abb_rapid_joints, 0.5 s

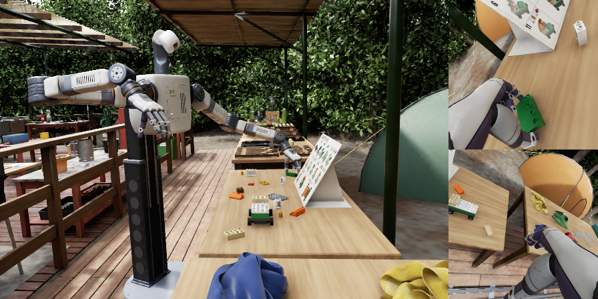R joints 83 115 -72 131 -92 61 -160, 359 -450 356, 0 0 -100, 100 0 0, 96, tips 15 -12 123, 21 106 124, 4 106 125, -13 107 122, -28 104 102. L joints 12 59 -16 57 96 -48 -57, 497 586 19, 0 0 -100, -94 35 0, 45, tips 15 -5 125, 15 -87 125, 6 -43 74, -10 -40 66, -21 -39 60. Torso joints 731. Base. Camera 1095 -1314 468, -48 87 -15, 88 48 -4
T_ROB_R: MoveAbsJ [82.7,115.0,-72.4,131.3,-92.2,60.9,-160.2], vmax, fine, tool0;
T_ROB_R: g_MoveTo 96.0;
T_ROB_R: Set_thumb [15.0,-12.0,123.1];
T_ROB_R: Set_index [21.1,105.7,124.2];
T_ROB_R: Set_middle [4.0,106.3,125.3];
T_ROB_R: Set_ring [-12.5,106.7,121.6];
T_ROB_R: Set_little [-28.1,104.4,102.2];
T_ROB_L: MoveAbsJ [12.3,58.6,-16.2,57.4,96.4,-47.8,-57.5], vmax, fine, tool0;
T_ROB_L: g_MoveTo 44.7;
T_ROB_L: Set_thumb [15.2,-5.3,124.6];
T_ROB_L: Set_index [15.0,-86.8,125.3];
T_ROB_L: Set_middle [5.7,-43.2,74.3];
T_ROB_L: Set_ring [-9.6,-40.3,66.5];
T_ROB_L: Set_little [-21.5,-39.1,60.0];
Set_torso [731.3];
Set_base [0.0,0.0,0.0];

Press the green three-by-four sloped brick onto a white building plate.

T_ROB_L: g_MoveTo 23.9;
T_ROB_L: Set_thumb [16.2,-28.8,122.6];
T_ROB_L: Set_index [16.9,-63.2,122.4];
T_ROB_L: Set_middle [6.7,-43.2,71.3];
T_ROB_L: Set_ring [-9.6,-40.3,63.5];
T_ROB_L: Set_little [-20.5,-39.1,57.0];
